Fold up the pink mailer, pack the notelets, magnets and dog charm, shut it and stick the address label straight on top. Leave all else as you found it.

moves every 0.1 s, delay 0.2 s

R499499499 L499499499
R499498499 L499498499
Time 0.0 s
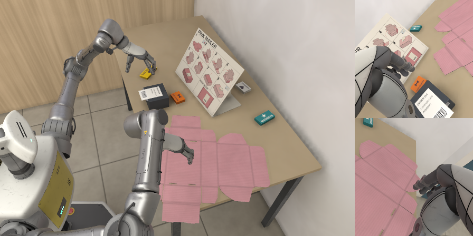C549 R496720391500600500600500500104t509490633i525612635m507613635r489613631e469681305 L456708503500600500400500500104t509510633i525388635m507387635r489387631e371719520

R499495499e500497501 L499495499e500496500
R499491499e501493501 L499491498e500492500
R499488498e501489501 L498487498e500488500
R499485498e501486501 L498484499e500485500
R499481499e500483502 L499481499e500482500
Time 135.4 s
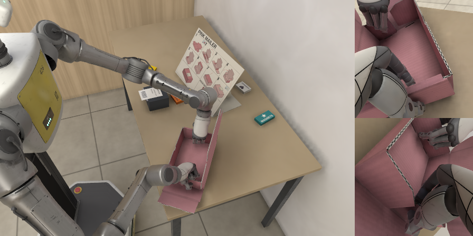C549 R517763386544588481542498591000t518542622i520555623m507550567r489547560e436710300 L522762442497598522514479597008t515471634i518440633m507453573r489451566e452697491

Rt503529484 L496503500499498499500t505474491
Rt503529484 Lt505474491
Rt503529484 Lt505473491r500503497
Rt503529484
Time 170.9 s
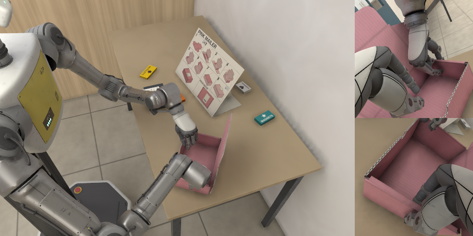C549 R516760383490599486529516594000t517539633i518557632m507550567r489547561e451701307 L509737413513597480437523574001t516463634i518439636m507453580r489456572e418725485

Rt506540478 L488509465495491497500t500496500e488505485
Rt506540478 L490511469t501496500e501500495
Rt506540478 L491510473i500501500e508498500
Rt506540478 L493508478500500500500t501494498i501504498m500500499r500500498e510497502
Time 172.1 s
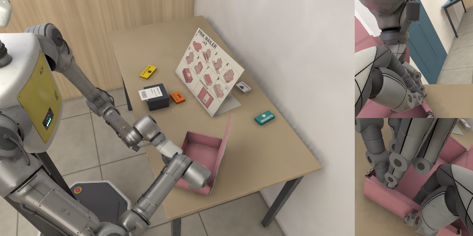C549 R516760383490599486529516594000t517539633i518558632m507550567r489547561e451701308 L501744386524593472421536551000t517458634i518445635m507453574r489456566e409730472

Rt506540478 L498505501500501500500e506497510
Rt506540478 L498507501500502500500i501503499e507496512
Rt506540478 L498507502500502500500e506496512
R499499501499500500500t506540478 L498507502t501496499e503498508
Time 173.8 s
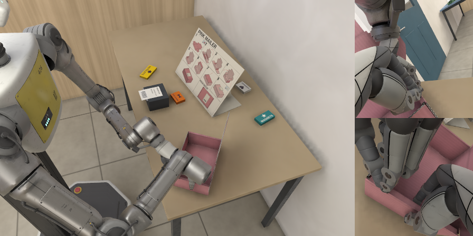C549 R516761383488597479529523593000t517540633i518559633m507549567r489547561e454700311 L500749388526592470424538552000t519450630i518442636m507452568r489453560e409729478

Rt500499500i501500500 L502500499t495525507i499488503m500502507r500503507
Ri500501500 L502487501501501502500t491553505i498452500m500501507r500502506
Ri500501500 L501475505501501501500t491555502i498448498m500501508r500503508
Rt500500499i500501500 L502476521503503501500t492554495i500462495m500500503r500501506
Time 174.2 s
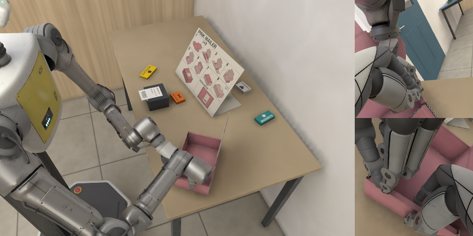C549 R517761383488597480529523593000t516538634i518559633m507549568r489547561e454700310 L500748387524593471423537552000t518451632i518441636m507452570r489455563e410729478

Rt500499500i500502500 L505480536504506501500t497525494i501484496m500500505
Rt499493500i499508501m500500502r500499503 L509484548505508501500t499508498i500485496
R498499501t498487500i499515501m500498507r500498506 L510488552506509501500t500498501i499494498
R498495500501501498500t498486500i499517501m500499505r500497507 L512489554506509502500
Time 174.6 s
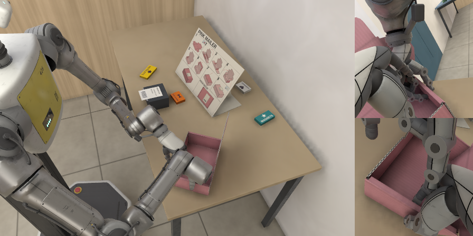C549 R517760382487597480529523593003t516536633i518562634m507549568r489547561e454700310 L502740396521594474425533558074t509512632i517391635m507453578r489457571e417724488

R497488499502502497500t498491501i499511501m500499507r500498506 L510490553506509502500i499501501
R496483499503503497500i499504501m499500506r500499504 L509490553506509502500i500502501
R496480499504504497500m499499506r500500503 L507490553505508502500
R496479499505504496500t500501500i500499500 L503493554505506502500
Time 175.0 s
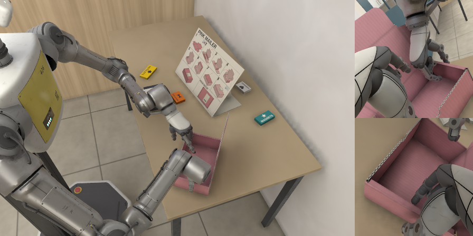C549 R516758383489598481530522593025t514522634i517580635m507548574r489544568e453700308 L507736419516597480433526570075t509511633i516385633m507453580r489457571e424708512

R495479499505504496500 L497496556505504501500
R493477496506505496500 L493498557504503501500
R490476494508506495500 L491499557504503501500
R483474488511507494500 L491499557504502501500
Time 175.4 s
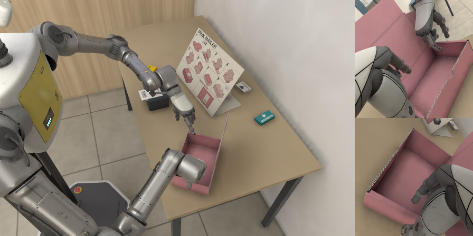C549 R515749383494599488537513592025t514522634i516580635m506546580r489544571e449701303 L508733443513598486440519578074t509510633i516387634m507453580r489457571e423690531

R476472482513510494500 L491499557504502501500
R470474473511514494500 L491498557504503502500
R467478465508517494500 L491498557504503502500
R465481461506518495500 L492500556504502501500
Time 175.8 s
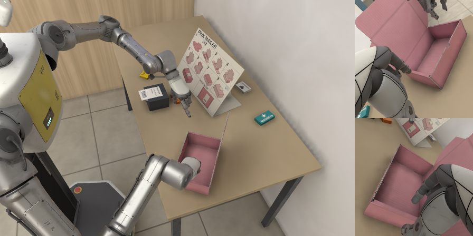C549 R509738379502600504548496588025t514522634i516580635m506546580r489544571e437704292 L505733469511599491443514581074t509510633i516387634m507453580r489457571e414674544

R465483461505519496500e440510480 L492504555505502501500
R469485466505517497500e447509487 L492512554505502501500
R475488473503513498500e458506491 L494520552504502501500
R486494484501508499500 L495526551504503502500
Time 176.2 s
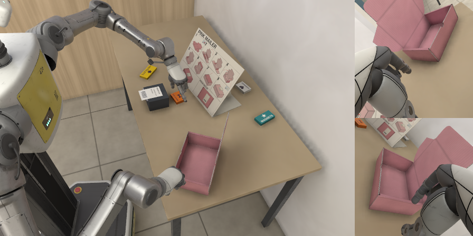C549 R494729364513598512569482571025t514522634i516580635m506546580r489544571e411708280 L501733494510599496446508584074t509510633i516387634m507453580r489457571e407661551

R495499494 L495527550504503502500
L496523543504502501500
L496518534504501500500
L496509519
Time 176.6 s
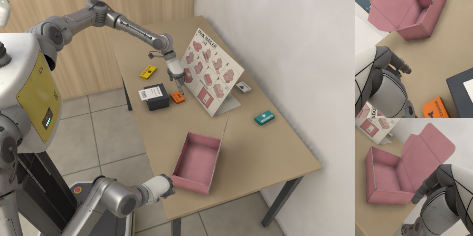C549 R488725356517598513577479560025t514522634i516580635m506546580r489544571e399710278 L499744517508600501449503586074t509510633i516387634m507453580r489457571e404662552

L498501505
hold
hold
hold
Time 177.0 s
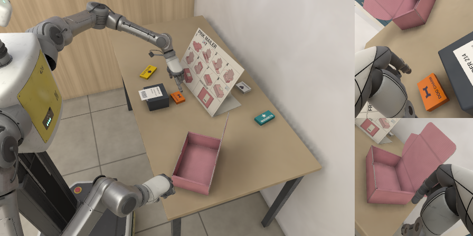C549 R488725356516598513577479561025t514522634i516580635m506546580r489544571e399710278 L498749527508600504450501586074t509510633i516387634m507453580r489457571e404664551

L499499499
R499499499
R499499498
hold
hold
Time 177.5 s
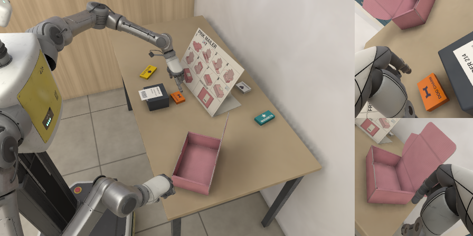C549 R488725356516598513577479561025t514522634i516580635m506546580r489544571e399710278 L498749527508600504450500586074t509510633i516387634m507453580r489457571e404664551

hold
L501507493500501500500t501495501i500503501
L503516488t501493501i500505502
L505523485500501500500e512517491
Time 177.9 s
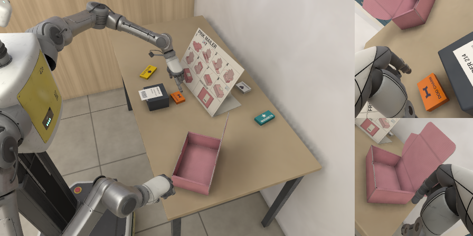C549 R488725356516598513577479561025t514522634i516580635m506546580r489544571e399710278 L498749527508600504450500586074t509510633i516387634m507453580r489457571e404664551

L505527485t501496500i500505500e513518490
L502526490501501500500t501496500i500505500
L500522496t501496500i500504500
L499516498t501496500i500504500
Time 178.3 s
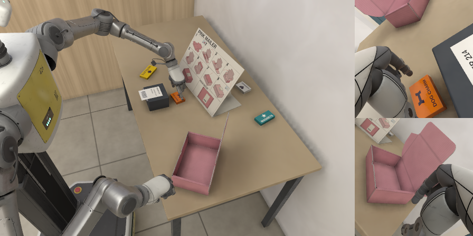C549 R488725356516598513577479561025t514522634i516580635m506546580r489544571e399710278 L500761521507600504451500587062t510502634i516395636m507453580r489457571e408671548

L498513499t501496500i500504500
L499507500t501496500i500504500
Lt501496500i500504500
Lt501496500i500504500
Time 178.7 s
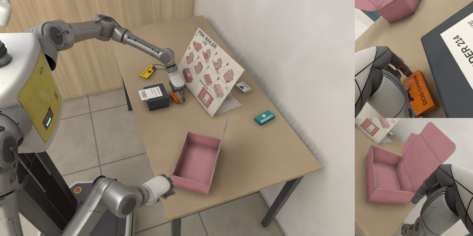C549 R488725356516598513577479561025t514522634i516580635m506546580r489544571e399710278 L500768521507600504452500587054t511497634i516400636m507453580r489457571e410676545

L499500499500500500500t501496500i500505500
Lt501496500i500505500
Lt501496500i500505500
Lt500498500i500504500
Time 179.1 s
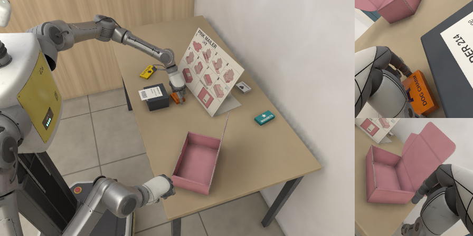C549 R488725356516598513577479561025t514522634i516580635m506546580r489544571e399710278 L501768520508600504452500588048t512492634i516403635m507453580r489457571e410677545

Lt500493500i501509501m500500498r500500498
L499499500t500487500i501515501m500500496r500500497
Lt500486499i501516500r500500497
Lt500486499i501516500m500500497r500500497
Lt500486499m500500497r500500497
Lt500487499m500500497r500500497
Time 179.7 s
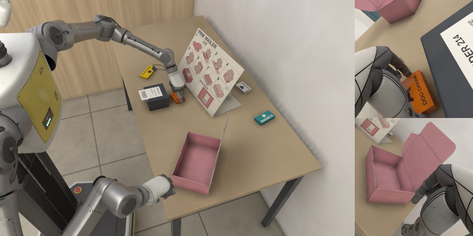C549 R488725356516598513577479561025t514522634i516580635m506546580r489544571e399710278 L500768520508600504452500588045t512490634i516404636m507453577r489457569e410677545

Lt500487499m500500497r500500497
Lt500487499m500500497r500499497
Lt500487499m500500497r500499497
Lt500487499m500500497
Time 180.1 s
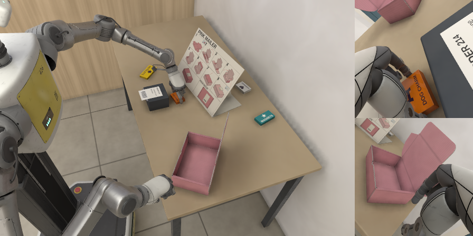C549 R488725356516598513577479561025t514522634i516580635m506546580r489544571e399710278 L500768520508600504452500588045t512490634i516405636m507453573r489457565e410677545

Lt500487499m500500497r500499498
Lt500487499m500499498
L499498500t500487499m500499498r500499499
L499490500t499487499r500498499
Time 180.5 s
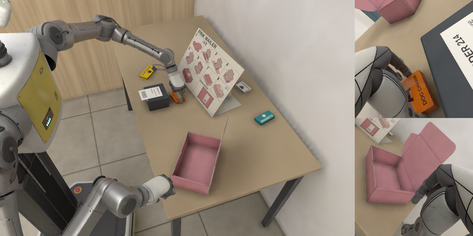C549 R488725356516598513577479561025t514522634i516580635m506546580r489544571e399710278 L500768520508600504452500588045t512490634i516405636m507453569r489455562e410677545

L499481499t500486499
L499471499t500486499
L499466498t500486499
L500465494500501500500t500486499
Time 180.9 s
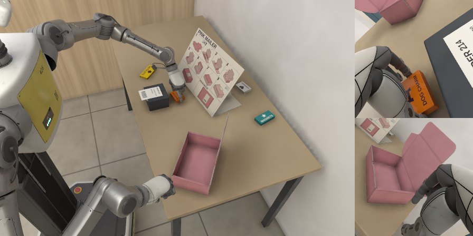C549 R488725356516598513577479561025t514522634i516580635m506546580r489544571e399710278 L500764521508600504452500587046t512490634i516405636m507452568r489453560e409674546

L502468487500503500500t500486499
L506474471500507500500t500486499e510489500
L508480455500510500500t500486499e519497495
L509483447499511500500t500486499e523504491
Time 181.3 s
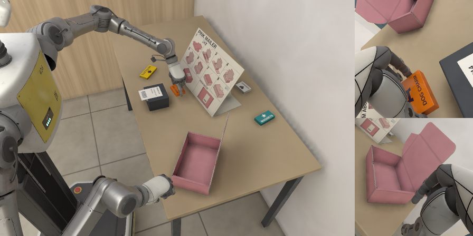C549 R488725356516598513577479561025t514522634i516580635m506546580r489544571e399710278 L501750518508600505453500588046t512490634i516405636m507452568r489453560e407666549

L509483445499512500500t500486499
L509483446500512500500t500486499
L509484446500512500500t500486499
L509484446499512500500t500486499
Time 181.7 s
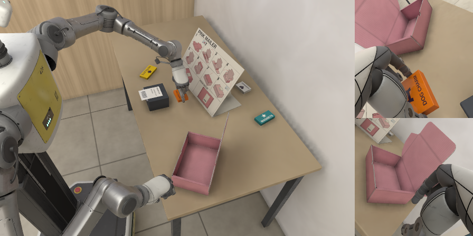C549 R488725356516598513577479561025t514522634i516580635m506546580r489544571e399710278 L505742497509600503468500595046t512490634i516405636m507452568r489453560e416666547

L509484446499512500500t500486499
L509489445500512500500t499486499
L509496445500512500500t499486499e535508472
L508500444499511500500t499486499
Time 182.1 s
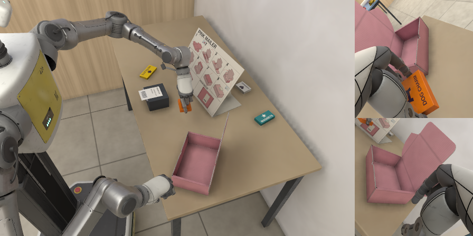C549 R488725356516598513577479561025t514522634i516580635m506546580r489544571e399710278 L509736473509600501486500599046t512490634i516405636m507452568r489453560e429670539

L507503444499511500500t499486499
L507505445500512500500t499486499
L508504445500512499500t499486499
L508504444500512499500t499486499
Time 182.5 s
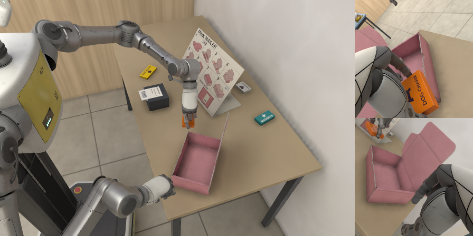C549 R488725356516598513577479561025t514522634i516580635m506546580r489544571e399710278 L513736449508600499504500600046t512490634i516405636m507452568r489453560e444674526

L507504446500512499500t499486499
L506503453499510499500t499486499
L504502464499507500500t499486499
L501501481500504500500t499486499
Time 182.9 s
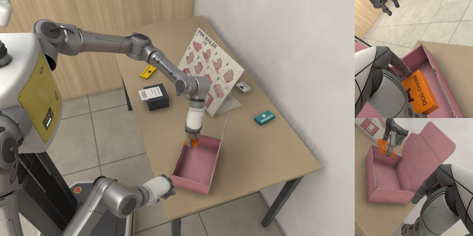C549 R488725356516598513577479561025t514522634i516580635m506546580r489544571e399710278 L517738424508600498523500597046t512490634i516405636m507452568r489453560e457678507

L499499495t499486499
Lt499486499
Lt499486499
Lt499486499
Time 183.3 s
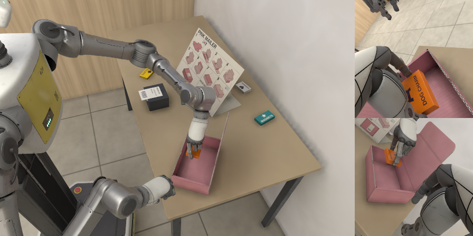C549 R488725356516598513577479561025t514522634i516580635m506546580r489544571e399710278 L518739414508600498530500595046t512490634i516405636m507452568r489453560e461679497

Lt499486499
L499499501t499486499
L499499502t499486499
Lt499486499
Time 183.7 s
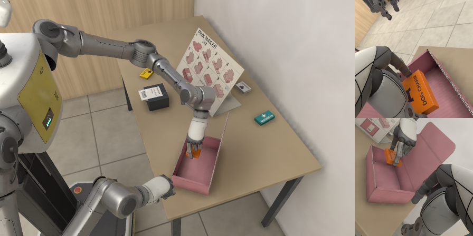C549 R488725356516598513577479561025t514522634i516580635m506546580r489544571e399710278 L519739414508600497530500596046t512490634i516405636m507452568r489453560e461679498

Lt499486499
Lt499486499
Lt499486499
L499504501t499486499
L498512501t499486499e500503497
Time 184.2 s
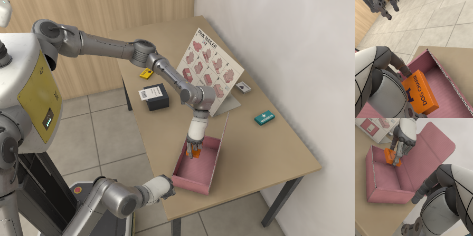C549 R488725356516598513577479561025t514522634i516580635m506546580r489544571e399710278 L519739415508600497529500596046t512490634i516405636m507452568r489453560e461679498

L497520501t499486499
L497525501t499486499
L496529502t499486499
L496530502500499499500t499486499
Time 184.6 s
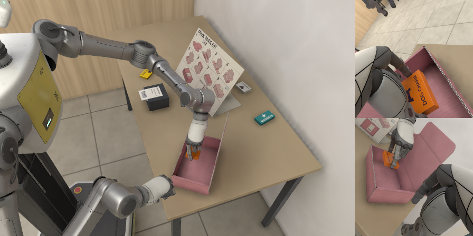C549 R488725356516598513577479561025t514522634i516580635m506546580r489544571e399710278 L518744415508600497529500596046t512490634i516405636m507452568r489453560e461681497

L497528502t499486499
L496526502t499486499
L497522501t499486499
L497516501t499486499
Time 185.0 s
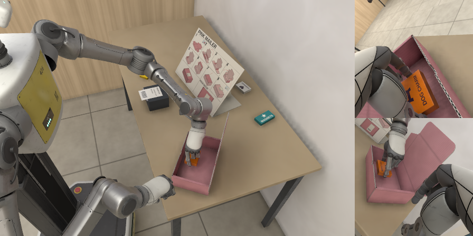C549 R488725356516598513577479561025t514522634i516580635m506546580r489544571e399710278 L517757415508600497529500596046t512490634i516405636m507452568r489453560e458687494

L498511501t499486499
L498508501t499486499
L499504501t499486499
L499501500t499486499
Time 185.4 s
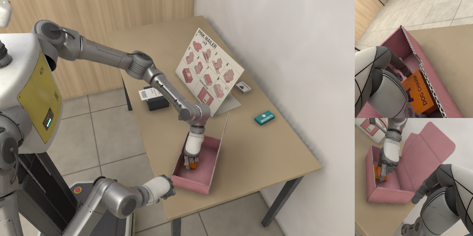C549 R488725356516598513577479561025t514522634i516580635m506546580r489544571e399710278 L517766416508600497529500596046t512490634i516405636m507452568r489453560e457691492

Lt499486499
Lt499486499
Lt499486499
Lt500493500i501507500
Lt500499500i499500500
Lt500501500i500499500
Li500499500
Lt500501500i500499500
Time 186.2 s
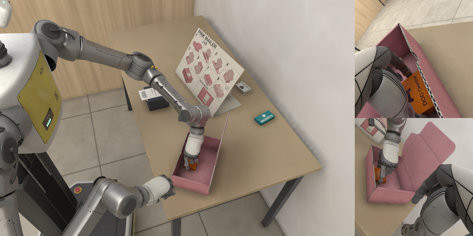C549 R488725356516598513577479561025t514522634i516580635m506546580r489544571e399710278 L517767415509600497529500596048t512492634i516404636m507452568r489453560e456691491

hold
Lt499505500i500495500m500500501
Lt498510500i500490500m500501506r500502505
Lt498512500i501486499m500502508
L499499501t498511499i501488498m500502508r500501506
Lt499507499i501495499m500500506r500501506
Li500499500m500499504r500501505
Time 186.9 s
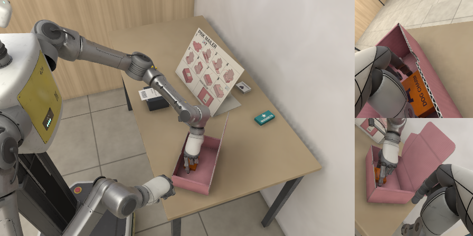C549 R488725356516598513577479561025t514522634i516580635m506546580r489544571e399710278 L516767415509600498529500596064t510503634i516392635m507453573r489455564e456691491

Lt500502500r500501504
Lr500501502
Lm500500501
hold
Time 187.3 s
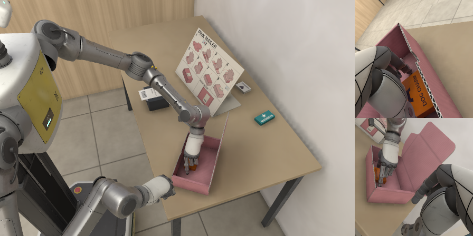C549 R488725356516598513577479561025t514522634i516580635m506546580r489544571e399710278 L516767416509600498529500596073t509510633i517389635m507453579r489456571e456691491

L499495500
L500487500
L501478501
L501471501e507485507
L501465500
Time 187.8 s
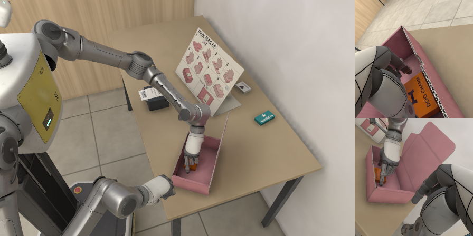C549 R488725356516598513577479561025t514522634i516580635m506546580r489544571e399710278 L517763415509600498529500596073t509510633i517389635m507453580r489457571e457690492

L502458500
L501456504499497500500
L497458512498493499500
L493464525497485497500
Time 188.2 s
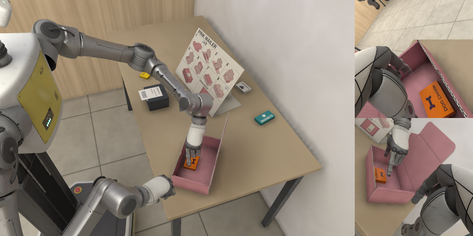C549 R488726356516598513577479561025t514522634i516580635m506546580r489544571e399710278 L518745416509600497527500596073t509510633i517389635m507453580r489457571e459682499

L488472540495476496500
L483478548493471494500
L480482550493470493500
L477486550494469493500
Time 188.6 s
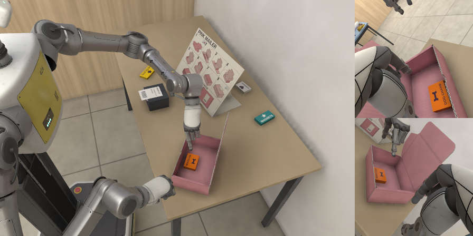C549 R488726356516598513577479561025t514522634i516580635m506546580r489544571e399710278 L515733428515599496501504600073t509510633i517389635m507453580r489457571e451679514

L474491549495469492500
L473494547497469491500
L472495548498468491500
L472496548499468490500e427538500
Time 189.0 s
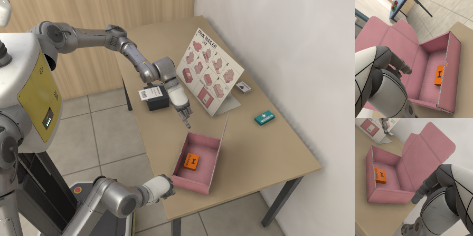C549 R488725356516598513577479561025t514522634i516580635m506546580r489544571e399710278 L506727449528596498458515589073t509510633i517389635m507453580r489457571e424683535

L472496548500468490500e430541489
L473496548502467490500e436539481
L473496548503467491500e443536474
L473496547504467491500e450534468
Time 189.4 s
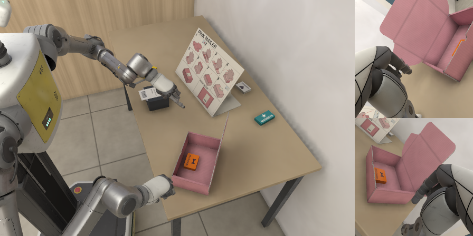C549 R488725356516598513577479561025t514522634i516580635m506546580r489544571e399710278 L494724471539591511424525560073t509510633i517389635m507453580r489457571e393698536

L473496547505466491500
L476496544506468493500
L480497537505474495500
L486499525504482496500
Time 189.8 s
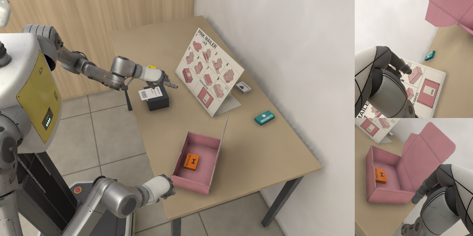C549 R488725356516598513577479561025t514522634i516580635m506546580r489544571e400710278 L482721494538584538408536515073t509510633i517389635m507453580r489457571e368714521

L493500512503491498500
L497501503
hold
hold
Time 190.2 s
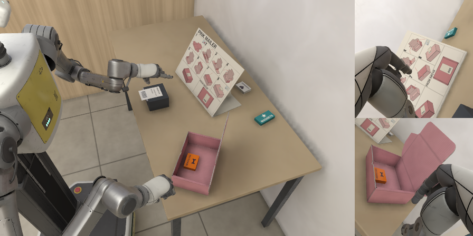C549 R488725356516598513577479561025t514522634i516580635m506546580r489544571e400710278 L479721501535582546408539501073t509510633i517389635m507453580r489457571e364718516

hold
hold
L499500499
hold
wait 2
